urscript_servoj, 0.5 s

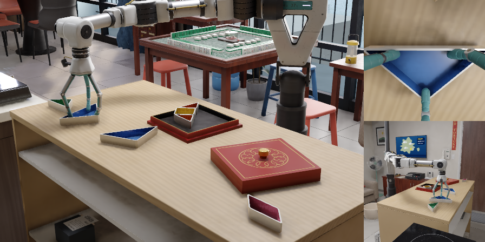R joints 77 75 -73 51 -95 89 24, 495 -692 28, 0 0 -100, -66 75 0, 83, tips 0 -51 200, 43 24 200, -37 24 199. Torso joints 368. Base. Camera 2136 81 652, -91 -23 -35, -25 97 -1
servoj([1.3360, 1.3139, -1.2793, 0.8948, -1.6541, 1.5489, 0.4193])
rq_move(134)
set_thumb([0.000, -0.051, 0.200])
set_index([0.043, 0.024, 0.200])
set_middle([-0.037, 0.024, 0.199])
set_torso([0.368])
set_base([0.000, 0.000, 0.0000])

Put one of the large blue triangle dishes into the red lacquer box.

servoj([1.4112, 1.3616, -1.2387, 1.2354, -1.6630, 1.6885, 0.1044])
rq_move(82)
set_thumb([0.000, -0.060, 0.199])
set_index([0.058, 0.021, 0.199])
set_middle([-0.063, 0.041, 0.198])
